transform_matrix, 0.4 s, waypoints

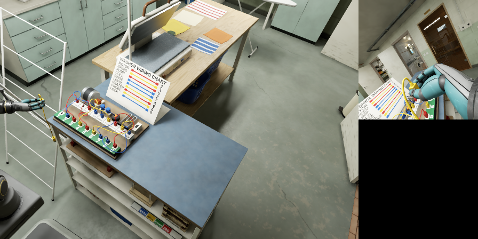R 462 117 1219, 97 -16 -19, -14 -98 10, 12, tips 13 28 105, 18 53 105, 3 52 105. Base. Camera -66 -821 2156, 63 25 -73, 48 -87 12
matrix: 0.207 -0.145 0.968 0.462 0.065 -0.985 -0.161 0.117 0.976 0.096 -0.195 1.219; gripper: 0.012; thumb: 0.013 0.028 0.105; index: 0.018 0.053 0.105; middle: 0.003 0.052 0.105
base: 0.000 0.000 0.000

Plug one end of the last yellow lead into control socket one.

matrix: 0.205 -0.020 0.978 0.489 0.044 -0.999 -0.030 0.143 0.978 0.049 -0.204 1.085; gripper: 0.000; thumb: 0.015 0.047 0.098; index: 0.017 0.042 0.102; middle: 0.004 0.044 0.102
